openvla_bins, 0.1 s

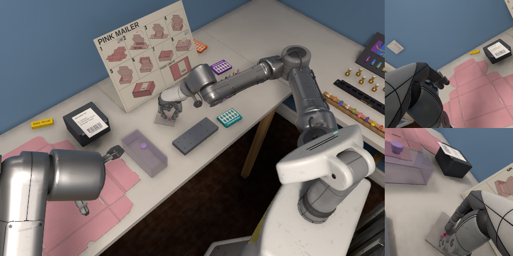R -89 -45 1241, -7 62 78, -99 -10 0, 5, tips 16 35 134, 17 66 135, 6 47 80, -11 43 71. L -270 136 689, -7 62 78, 82 48 -31, 104, tips 9 10 133, 25 -112 135, 6 -113 135, -11 -113 131. Camera 977, 7 -62 -78

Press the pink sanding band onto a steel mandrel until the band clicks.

128 128 128 128 128 128 13 128 128 128 128 128 128 128 128 128 128 128 128 128 128 128 128 128 128 255 128 128 128 128 128 128 128 128 128 128 128 128
